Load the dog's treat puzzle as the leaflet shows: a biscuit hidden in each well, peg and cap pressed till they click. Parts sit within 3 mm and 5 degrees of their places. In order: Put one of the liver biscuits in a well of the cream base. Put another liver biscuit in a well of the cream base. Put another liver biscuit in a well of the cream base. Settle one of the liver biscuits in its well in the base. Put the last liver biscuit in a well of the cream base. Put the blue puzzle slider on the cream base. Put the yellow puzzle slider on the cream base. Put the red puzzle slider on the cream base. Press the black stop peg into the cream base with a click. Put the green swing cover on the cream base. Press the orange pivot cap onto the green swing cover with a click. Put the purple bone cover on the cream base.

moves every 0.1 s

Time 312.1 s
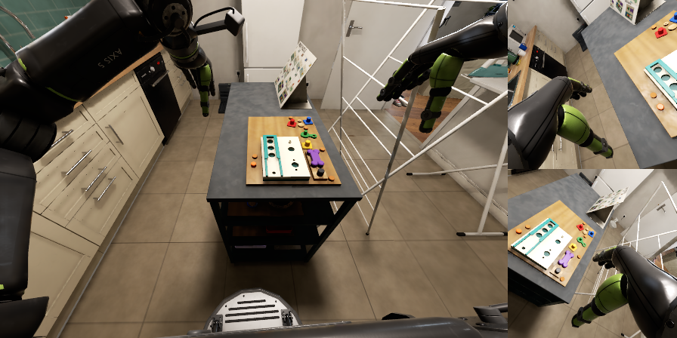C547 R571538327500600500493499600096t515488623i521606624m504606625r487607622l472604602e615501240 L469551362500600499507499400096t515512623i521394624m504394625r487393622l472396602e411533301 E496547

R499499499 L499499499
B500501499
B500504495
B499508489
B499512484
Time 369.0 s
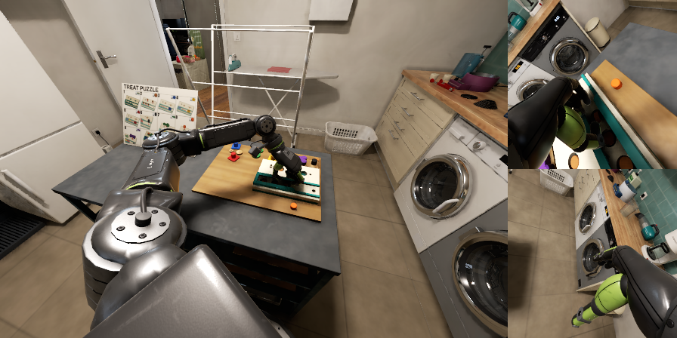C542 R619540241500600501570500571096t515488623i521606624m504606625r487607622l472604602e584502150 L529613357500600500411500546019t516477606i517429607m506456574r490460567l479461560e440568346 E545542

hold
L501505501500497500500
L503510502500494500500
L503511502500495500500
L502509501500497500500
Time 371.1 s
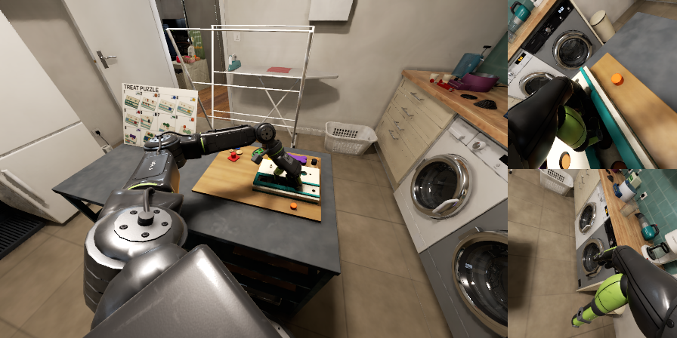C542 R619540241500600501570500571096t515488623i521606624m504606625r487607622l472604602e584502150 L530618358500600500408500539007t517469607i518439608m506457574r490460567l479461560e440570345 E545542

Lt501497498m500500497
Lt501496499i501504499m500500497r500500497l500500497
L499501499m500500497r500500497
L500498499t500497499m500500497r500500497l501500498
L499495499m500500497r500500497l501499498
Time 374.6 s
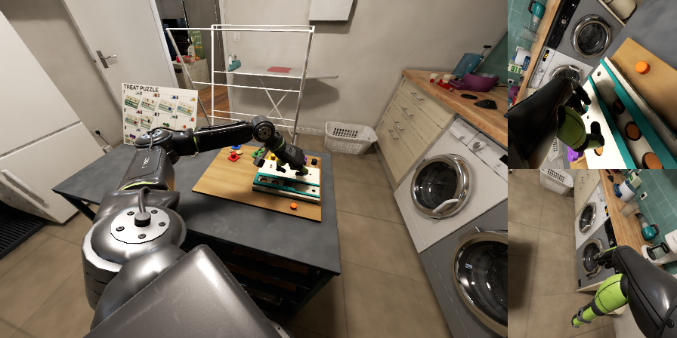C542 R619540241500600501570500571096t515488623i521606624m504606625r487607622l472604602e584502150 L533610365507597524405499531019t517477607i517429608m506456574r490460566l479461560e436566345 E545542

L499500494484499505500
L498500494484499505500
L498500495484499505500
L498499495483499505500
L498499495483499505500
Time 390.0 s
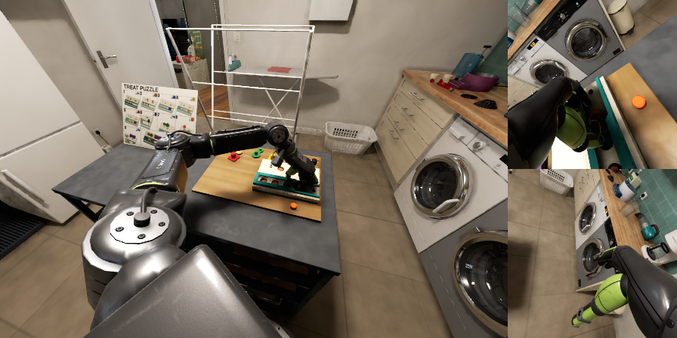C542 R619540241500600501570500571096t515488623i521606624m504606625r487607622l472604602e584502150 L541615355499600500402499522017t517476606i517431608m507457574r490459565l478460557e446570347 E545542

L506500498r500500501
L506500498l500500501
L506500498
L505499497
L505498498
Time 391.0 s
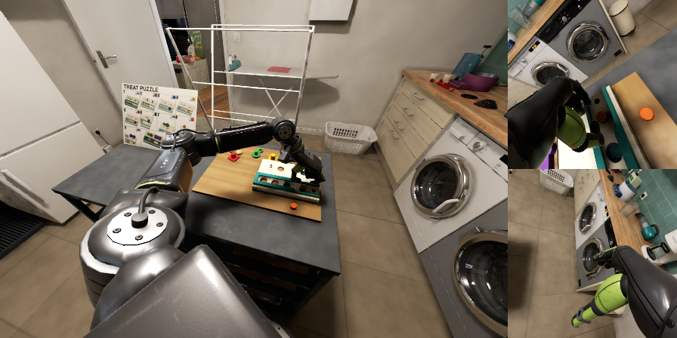C542 R619540241500600501570500571096t515488623i521606624m504606625r487607622l472604602e584502150 L545610354499600500402499522017t517475606i517431608m507457574r490460566l479461560e450570348 E545542

hold
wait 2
Lt501500501i500499502
Lt501505508i498492510
Lt501518516i498478516
Lt501528516i499471513
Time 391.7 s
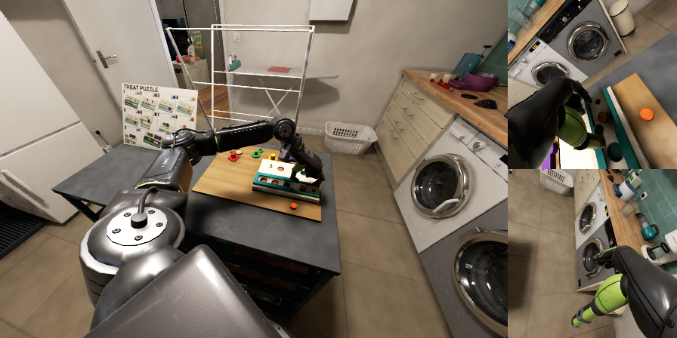C542 R619540241500600501570500571096t515488623i521606624m504606625r487607622l472604602e584502150 L545610354499600500402499522035t518486619i515416622m507457574r490460566l479461560e450570348 E545542

Lt500530509i500476506
Lt498520502
Lt497509499i500493499
Lt497504499
hold
hold
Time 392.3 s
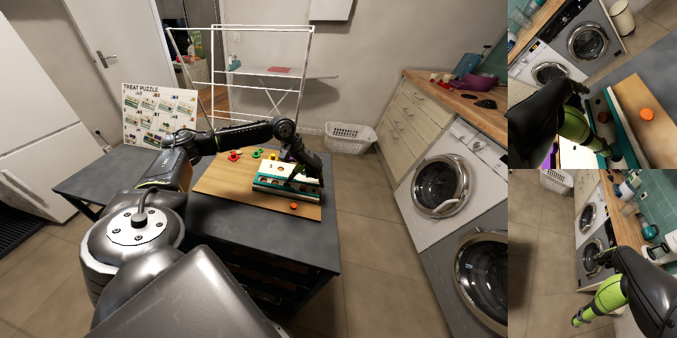C542 R619540241500600501570500571096t515488623i521606624m504606625r487607622l472604602e584502150 L545610354499600500402499522072t515512623i515394624m507457574r490460566l479461560e450570348 E545542

L498497498499498498500t500487502i500512502
L496496497499497496500t500486502
L496497498499498497500t500486501i500513501
Li500511500
Li500511500
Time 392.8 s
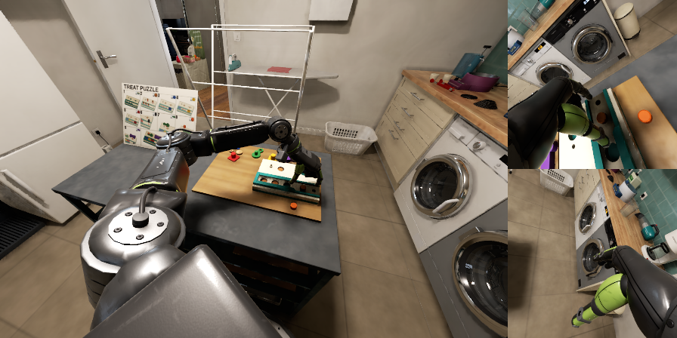C542 R619539241500600501570500571096t515488623i521606624m504606625r487607622l472604602e584502150 L544609353503600499402503519047t515496627i515412626m507457574r490460566l479461560e447569348 E545542

Li500511500
Lt500499498i500511500
Lt500492500i500511500
Lt500489500i500505500
Lt500489500i500504500
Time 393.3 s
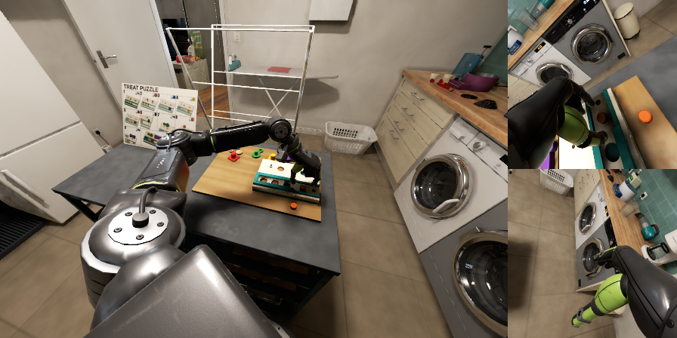C542 R619540241500600501570500571096t515488623i521606624m504606625r487607622l472604602e584502150 L544609353503600499402503519032t515488625i515426626m507457574r490460566l479461560e447569348 E545542

Lt500491500i500502500
Lt500501500i500503500
Lt501497499i501507499m500500499r500500499l500499499
Lt500495500i500501500m499500500r499500500l500499500
L499502499t500495500i500499500e498498500
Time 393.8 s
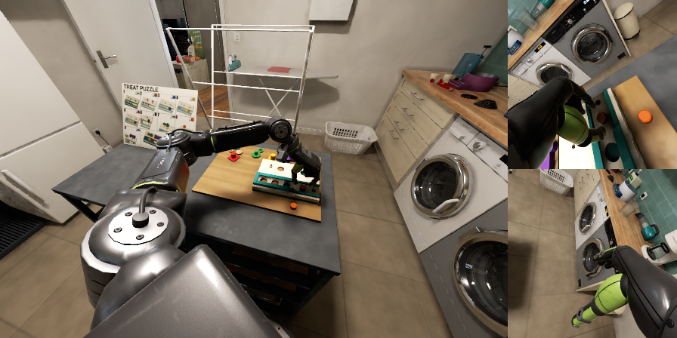C542 R619540241500600501570500571096t515488623i521606624m504606625r487607622l472604602e584502150 L544609353503600499402503519022t515481624i516431625m506457573r490460565l479461559e447569348 E545542

L499507499501499500500t500499500i500498500m500500501r500500501e498498500
L499509500t500496499i500506499m500500499r500500499l500500499
L500509500t500497500i500501500m500500501r501500500l500501500
L500507500t500495499i500503499m500499500
L500505499t500497500i500503500m500500501r500500501
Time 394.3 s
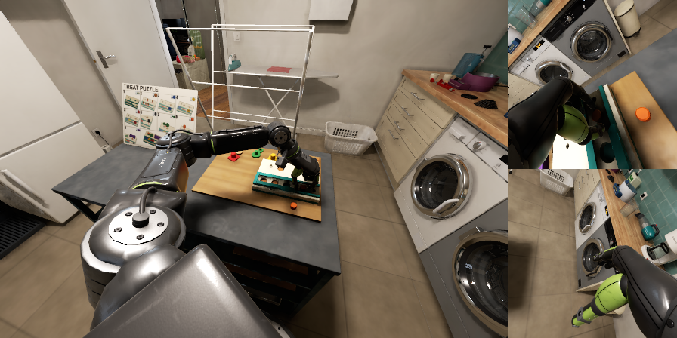C542 R619539241500600501570500571096t515488623i521606624m504606625r487607622l472604602e584502150 L544613353502600499402502519018t515477624i516432625m506457574r490460566l479461559e447570347 E545542

Lt500496500
L499502499i500502501
Lt500496500i500503500
Lt500496500i500504500
L499495500t500495500i500505500
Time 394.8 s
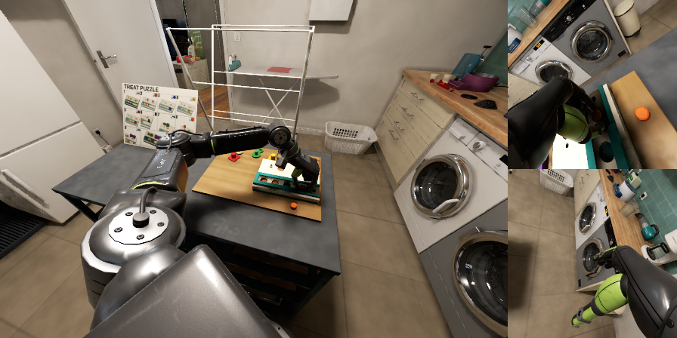C542 R619539241500600501570499571096t515488623i521606624m504606625r487607622l472604602e584502150 L544613354502600500402502518012t515474624i516437625m506457574r490460566l478461560e447570348 E545542

L496483501500499500500i500504500
L484476505500497499500t500499500i500501500
L467481510500496499500t501496499i501505498m500500499r500500499l500499499
L464494510500495500500t501491498i501510497m500500497r500500497l501500497
L475506507t501489497i501511496
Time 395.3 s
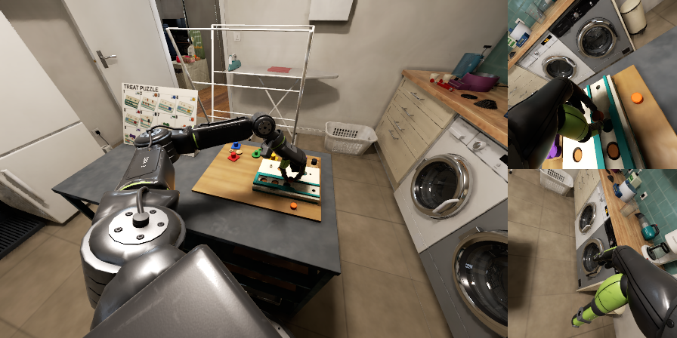C542 R619539241500600501570500571096t515488623i521606624m504606625r487607622l472604602e584502150 L532607357503600500401503512009t515472624i516439625m506457573r490460564l479461558e436565345 E545542

L488510503499499500500m500500497r500500497l501499497
L496506501t501488497i502511497m500500497r500500497l501499497
L500501500i502510497m500500497
Lm500500497r500500497l500500498
hold
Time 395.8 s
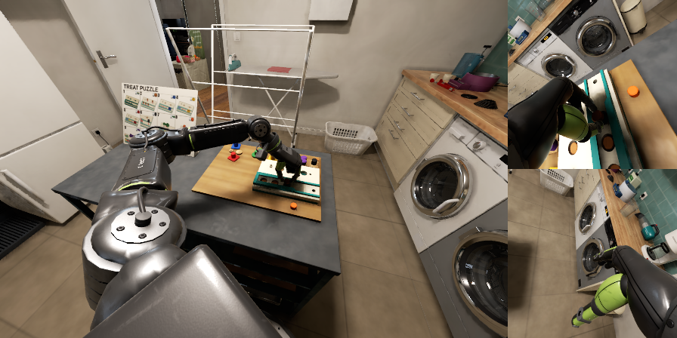C542 R619539241500600501570500571096t515488623i521606624m504606625r487607622l472604602e584502150 L530609358503600499401503512008t515471624i516440625m506456568r490460560l479460554e433565344 E545542

L500502499m500500497r500499497l500500498
L502507500501500501500
L502509500
L502508499m500500497r500499498l500499499
L500505499t500494499i500505499m500500499r500500499
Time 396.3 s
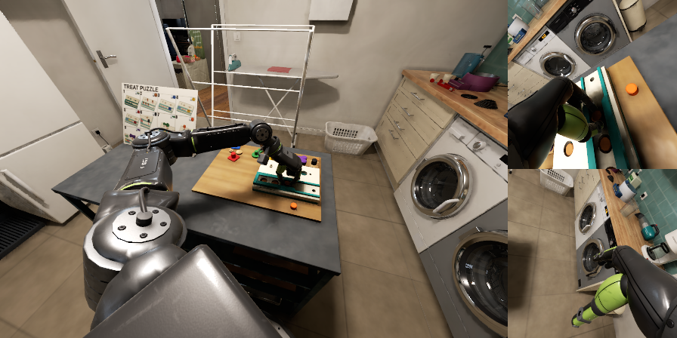C542 R619539241500600501570500571096t515488623i521606624m504606625r487607622l472604602e584502150 L531613358502600500401502512008t515471624i516440625m506456565r490459557l479460552e434567344 E545542

L500502500t500501500i500501500m500500501r500500501l500500501
Lt500502500i500498500l500501501
Lt500505500i500496500r500500501
Lt500507500i500491500m500500502r500500502l500500501
Lt500508500i499491500m500501503r500501504l500500502
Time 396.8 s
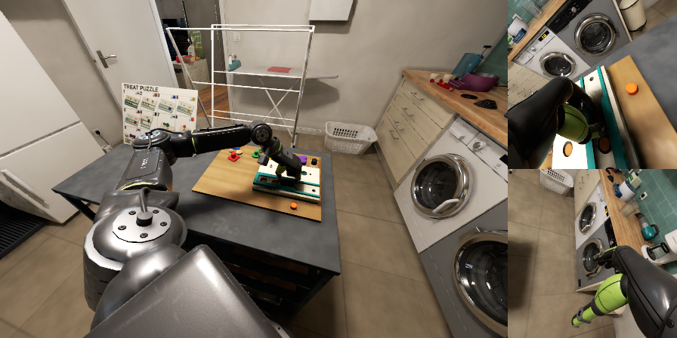C542 R619539241500600501570500571096t515488623i521606624m504606625r487607622l472604602e584502150 L531613358502600500401502512014t515475624i516435626m506456567r490459559l478460553e435567344 E545542

L499493499t500507500i499494500m500502504r500501504
L498481499t500505500m500500506r500501504l501502503
L491473502501501504500t500495499i500504499r500500504l501501505
L479475504502504510500t501488499i501509499m500499501r499500501l501500503
L471483507502506514500t500494500i500503500m500499502r499500502l500499503
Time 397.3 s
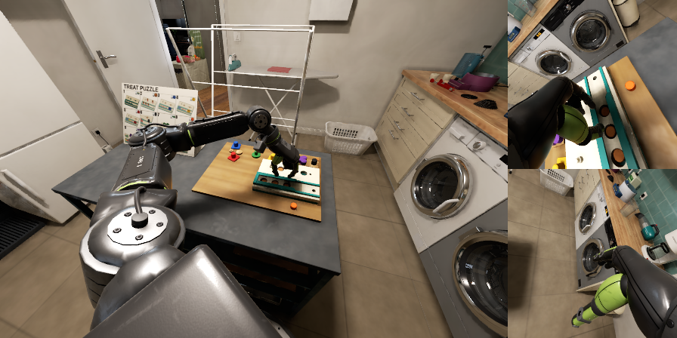C542 R619539241500600501570500571096t515488623i521606624m504606625r487607622l472604602e584502150 L526605359495600501401495514017t515477624i515432625m507457573r490460565l479461558e434564344 E545542

L467492508503506515500t500501500
L466499508503506516500t500498500i500503499m500500501r500500501l500500501
L465502508503506516500t500500501i500499500m500500501
L472506507502505513500
L483513504501503508500
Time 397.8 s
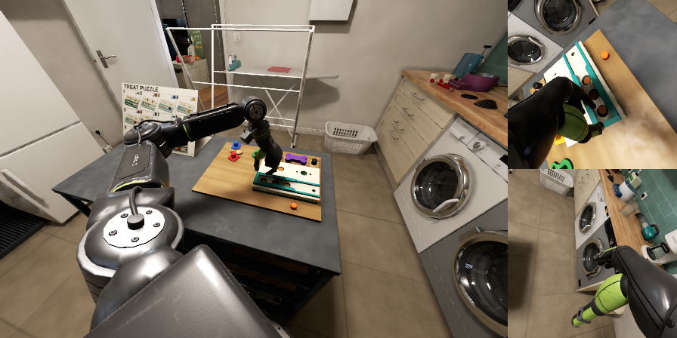C542 R619539241500600501570500571096t515488623i521606624m504606625r487607622l472604602e584502150 L508604363469595508408468524014t515474625i516433625m507457574r490460566l479461560e432561344 E545542

L493513501501502504500
L498506500
hold
hold
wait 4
L501505499e500499500
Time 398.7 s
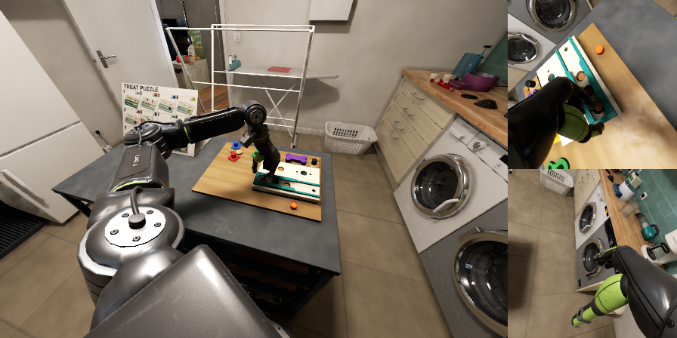C542 R619539241500600501570500571096t515488623i521606624m504606625r487607622l472604602e584502150 L506607364466594509410465525015t515474625i516432625m507457575r490460566l479461560e432562343 E545542

L500510499e500499500
L500511500
L500509500
L500506499
L500504499
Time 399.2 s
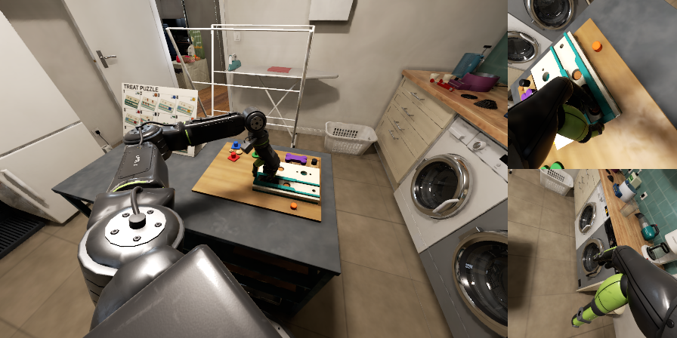C542 R619539241500600501570500571096t515488623i521606624m504606625r487607622l472604602e584502150 L506612364466594509410465525015t515474625i516432625m507457575r490460566l479461560e432562343 E545542

L499502500
L498502501i499499500
L497501502
L497501502i499498501
L497501502
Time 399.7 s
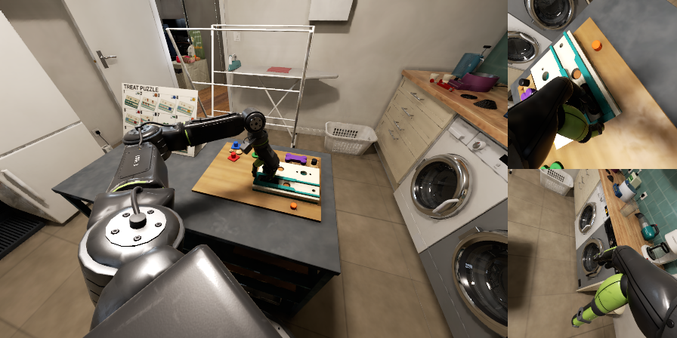C542 R619539241500600501570500571096t515488623i521606624m504606625r487607622l472604602e584502150 L505613365467594509410465525014t515474625i515433625m507457575r490460566l479461560e432562343 E545542

L497501501
L497502501i500497500
L497502501499500501500
L497502502
Li499497501
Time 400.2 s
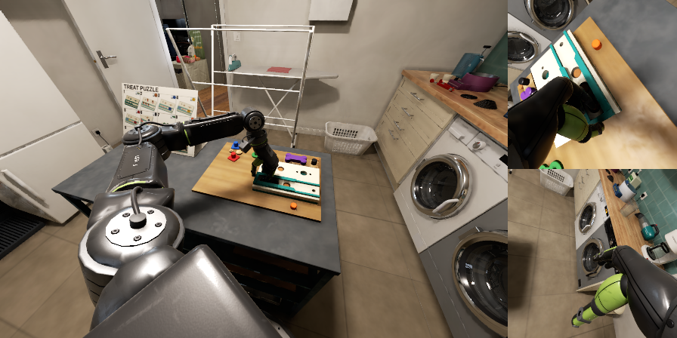C542 R619539241500600501570500571096t515488623i521606624m504606625r487607622l472604602e584502150 L505613365467594508410466526015t515474625i515432625m507457575r490460566l479461560e431562343 E545542

L497502501
L496502502
hold
L497502502
L498500501
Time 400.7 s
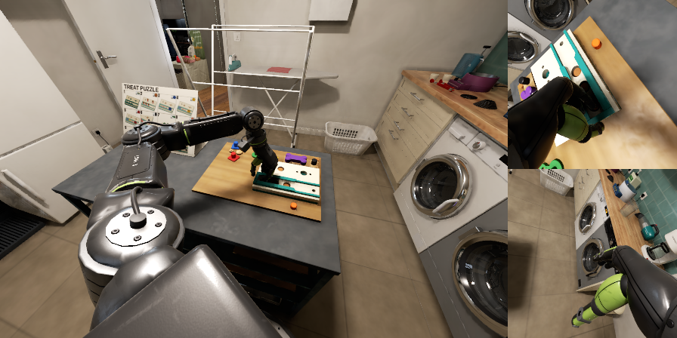C542 R619539241500600501570499571096t515488623i521606624m504606625r487607622l472604602e584502150 L504612366467594508410466526015t515474625i515432626m507457575r490460566l479461560e431562343 E545542

L499497500
L500492499
L501488498i500501500
L502485498
L502485498i501502499
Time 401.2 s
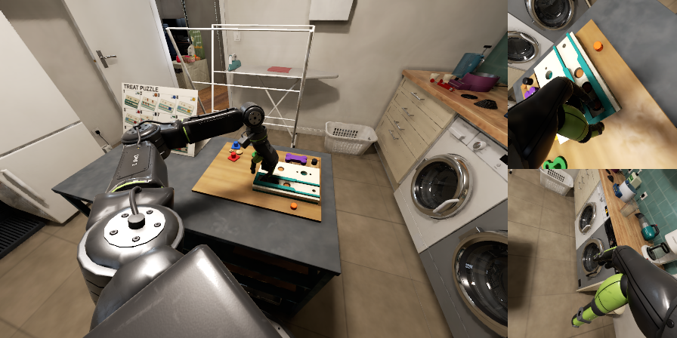C542 R619539241500600500570500571096t515488623i521606624m504606625r487607622l472604602e584502150 L504609365466594508410465526016t515474625i515430626m507457575r490460566l479461560e432561343 E545542

L501490499
hold
hold
hold
L499498499502501496500
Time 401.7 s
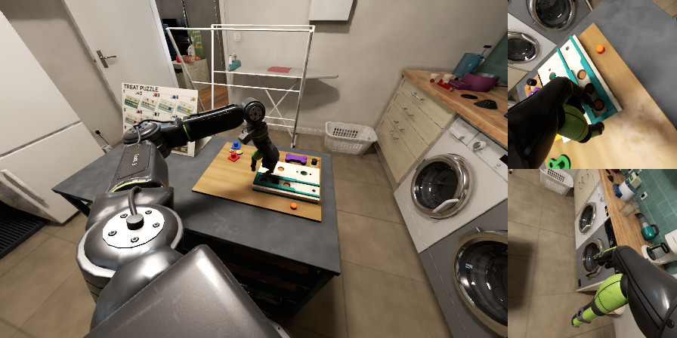C542 R619539241500600500570500571096t515488623i521606624m504606625r487607622l472604602e584502150 L505606365467594509410466526015t515474625i516432625m507457575r490460566l479461560e432561343 E545542

L499497499504501491500
L498495499505501487500
L497495498505502485500
L498495499506502484500
L500495500506502483500t500505499i500496500
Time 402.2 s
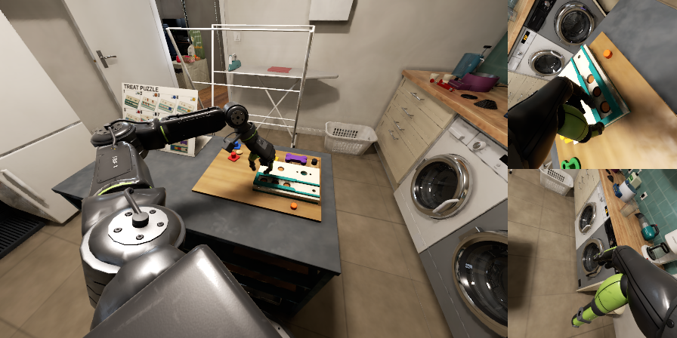C542 R619539241500600501570500571096t515488623i521606624m504606625r487607622l472604602e584502150 L505604365489598518405484526015t515474625i516432625m507457575r490460566l479461560e420558337 E545542

L503495501506502483500
L508495505505501485500
L522496513503501490500
L537498520
L546499524
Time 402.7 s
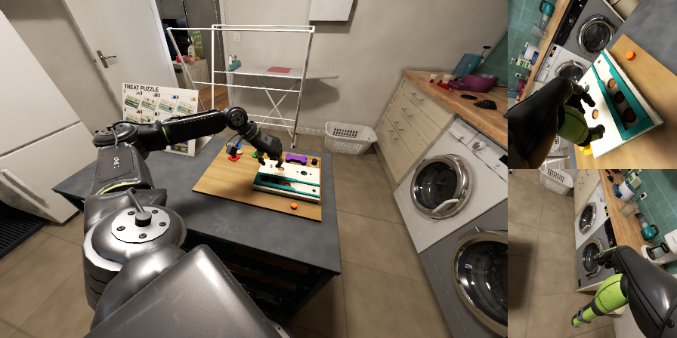C542 R619539241500600501570499571096t515488623i521606624m504606625r487607622l472604602e584502150 L518603372511596525404503528022t515479624i516428625m507457575r490460566l479461560e421559337 E545542

L547499525e546514525
L545499524501500500500
L544498523
L544498522
L544498523
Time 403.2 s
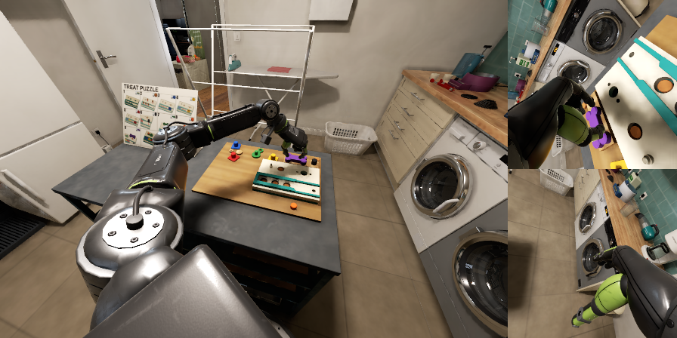C542 R619539241500600500570500571096t515488623i521606624m504606625r487607622l472604602e584502150 L542602385511596525404503528022t515479624i516428625m507457575r490460566l479461560e447565348 E545542

L545498524
L545499523
L544499523
L542501523501500500500
L535510519
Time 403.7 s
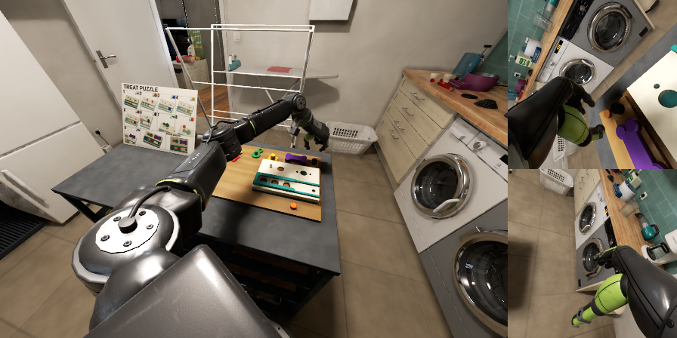C542 R619539241500600500570500571096t515488623i521606624m504606625r487607622l472604602e583502150 L565603399511596525404503528022t515479624i516428625m507457575r490460566l479461560e478565349 E545542

L526520513
L514523507
L504520503501500500500
L499512501
hold
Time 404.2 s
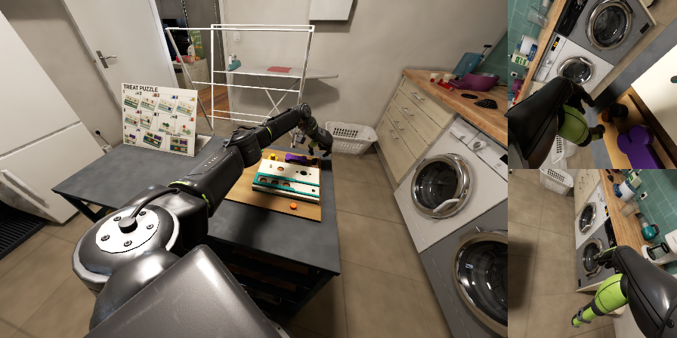C542 R619539241500600501570500571096t515488623i521606624m504606625r487607622l472604602e583502150 L571613402511596526404503529022t515479624i516428625m507457575r490460566l479461560e492567345 E545542

L499499500
hold
hold
L499506499
L498513499
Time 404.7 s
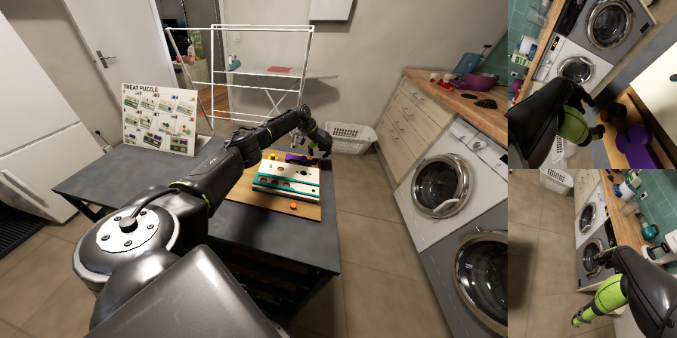C542 R619540241500600501570500571096t515488623i521606624m504606625r487607622l472604602e583502150 L571615402511596526404503528022t515479624i516428625m507457575r490460566l479461560e493567345 E545542

L498515499t500496500i500503500m500500499l500500499
L499511500l501500500
L499507499i500504500l501500500
L499504499t500497500i500504500
Lt500497500
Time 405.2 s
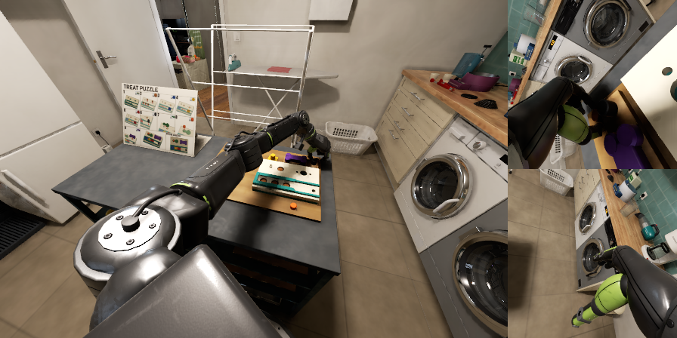C542 R619539241500600501570500571096t515488623i521606624m504606625r487607622l472604602e583502150 L571619402511596526404503528016t515475624i516433625m507457574r490460566l479461559e493570345 E545542

L499501500i499504500
Lt500497500i499504500
L500499500t500497500i500504500
L499490499t500496500i500504500
L498477498i500504500e491489506
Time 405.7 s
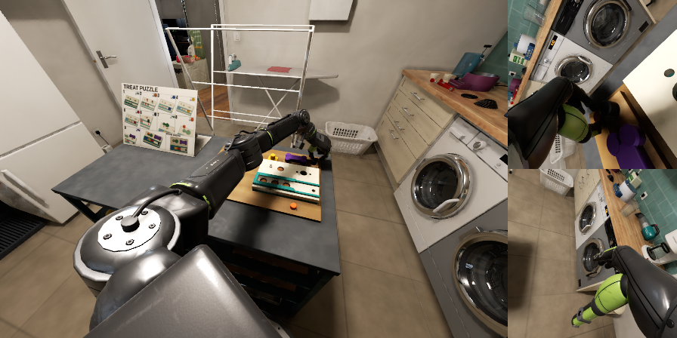C542 R619540241500600500570500571096t515488623i521606624m504606625r487607622l472604602e583502150 L571617402511596526404503528009t515471624i515438625m507457574r490460566l479461559e493569344 E545542

L493465493t500497500i500504500
L487463485t500497500i501505500
L478474475t500497500i501505500
L473486467t500497500i501505500
L471496464t500497500i500505500
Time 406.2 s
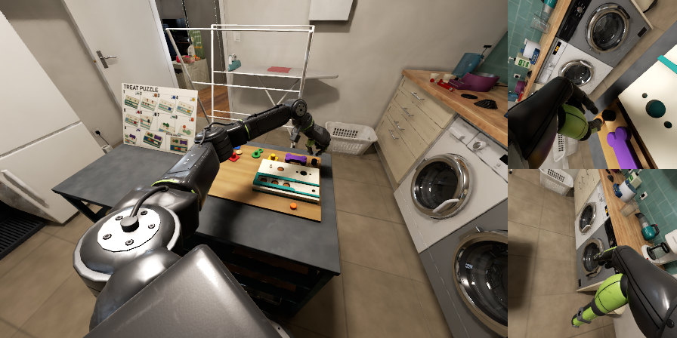C542 R619540241500600501570500571096t515488623i521606624m504606625r487607622l472604602e583502150 L563605392510596526404503528002t515467624i516444626m507457574r490460566l479461559e473567350 E545542

L471500463499499500500t500496500i500505500e452500501
L473503464
L476506468t500497499i501504498
L484511479t500497500i500502499
L492513490t500497500
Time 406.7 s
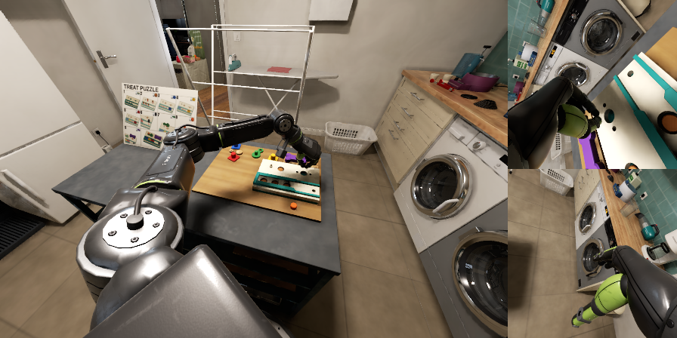C542 R619539241500600501570500571096t515488623i521606624m504606625r487607622l472604602e584502150 L550609374510596526404503527000t515463624i517450625m507457574r490460566l479461559e452567349 E545542

L498509497t500497501
Lt500496500
Lt500496500i500501500
Lt500497499i500502499
Lt500496499i501505499m500500499r500500499l500500499
L499499499t500495498m500500497r500500497l500500498
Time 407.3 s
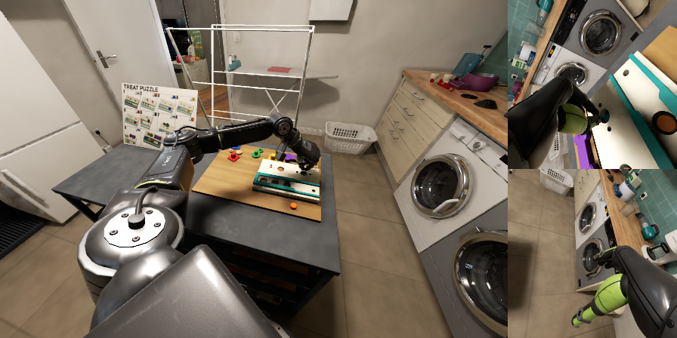C542 R619540241500600500570500571096t515488623i521606624m504606625r487607622l472604602e584502150 L549610374510596525404503527000t515460624i517448625m507457574r490460566l479461559e452568349 E545542

L502495502t500498499i500503499r500500498
L506487508t500506500i499493500m499500500r500500499l500500499
L514485518t500515500i498482501m500500502r500500502l500500502
L523491529t500517500i498479500m500500503l500500502
L529497536
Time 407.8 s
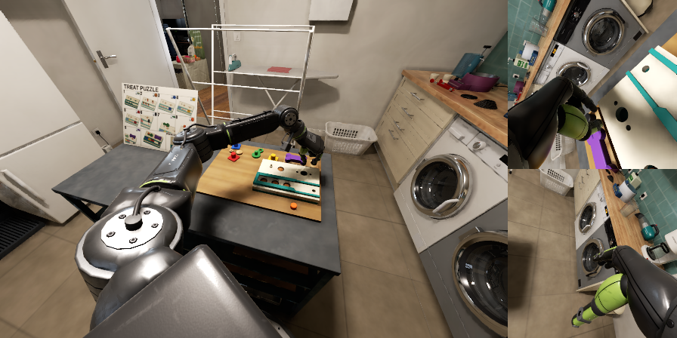C542 R619539241500600501570499571096t515488623i521606624m504606625r487607622l472604602e584502150 L555606382510596525404503527011t515472624i515435626m506457573r490460565l479461559e461567350 E545542

L531498538
L529501536501501500500
L524506531i500499500
L518511524
L510515513
